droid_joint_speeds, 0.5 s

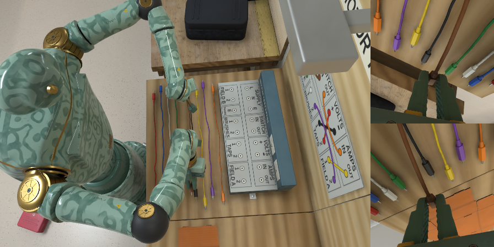R joints 112 22 -122 105 122 -109 37, 464 -197 93, 3 -49 -87, 97 -18 14, 12. L joints 112 22 -122 106 123 -110 40, 458 197 93, 3 50 -86, -97 -19 -15, 12. Torso joints 283. Base. Camera 513 -391 1109, -5 39 -92, 100 -6 -8

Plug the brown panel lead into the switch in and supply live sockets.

[0.09, 0.00, 0.31, -0.22, -0.04, 0.28, 0.12, 1.00, 0.11, 0.38, 0.29, -0.02, -0.17, 0.29, -0.07, 1.00, 0.000, 0.000, 0.000, 0.000]
